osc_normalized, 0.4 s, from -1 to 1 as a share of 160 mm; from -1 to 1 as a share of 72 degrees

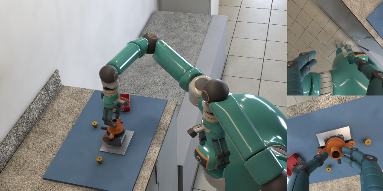R 384 -371 1060, 1 0 -100, 78 63 0, 32, tips 0 -25 145, 12 24 146, -12 24 146. L 248 177 1301, 1 0 -100, 0 -100 0, 92, tips 0 55 145, 12 -54 147, -12 -54 147. Base. Camera 763 991 2288, -28 -73 -62, -91 40 -6

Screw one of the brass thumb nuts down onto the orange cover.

[0.212, 0.158, 0.091, 0.001, 0.000, 0.228, 0.49, 0.000, 0.000, 0.000, 0.000, 0.000, 0.000, 0.000, 0.000, 0.000, 0.000, 0.000, 0.000, 0.000, 0.000, 0.000, -0.47, 0.000, 0.000, 0.000, 0.000, 0.000, 0.000, 0.000, 0.000, 0.000, 0.000, 0.000, 0.000]
